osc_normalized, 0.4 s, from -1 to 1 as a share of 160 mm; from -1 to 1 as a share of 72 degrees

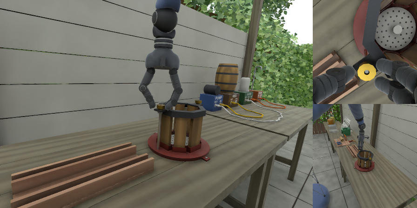R 551 -578 187, -1 -1 -100, -96 -29 1, 31, tips 0 -27 177, 15 26 178, -15 26 178. Base. Camera 409 -43 297, 27 -94 -20, -96 -29 6

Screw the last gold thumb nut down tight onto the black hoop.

[-0.012, 0.007, 0.001, 0.005, 0.001, 0.437, 0.79, 0.000, 0.055, 0.000, 0.000, -0.023, -0.004, 0.000, -0.062, 0.000, 0.000, 0.000, 0.000]
